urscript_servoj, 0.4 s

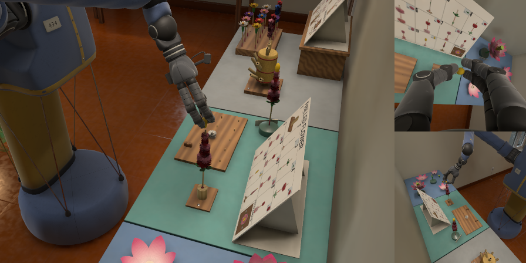R joints 130 38 -124 114 -71 -13 -131, 849 -285 320, 57 -22 -79, 24 -88 41, 7, tips 0 -15 176, 15 11 177, -15 17 178. Torso joints 568. Camera 1182 -1127 981, -31 72 -62, 92 40 1
servoj([2.2658, 0.6659, -2.1726, 1.9918, -1.2478, -0.2351, -2.2896])
rq_move(244)
set_thumb([0.000, -0.015, 0.176])
set_index([0.015, 0.011, 0.177])
set_middle([-0.015, 0.017, 0.178])
set_torso([0.568])

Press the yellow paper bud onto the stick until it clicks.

servoj([2.2535, 0.6518, -2.1788, 1.9867, -1.2500, -0.2561, -2.2856])
rq_move(255)
set_thumb([0.000, -0.011, 0.175])
set_index([0.015, 0.011, 0.176])
set_middle([-0.015, 0.009, 0.176])
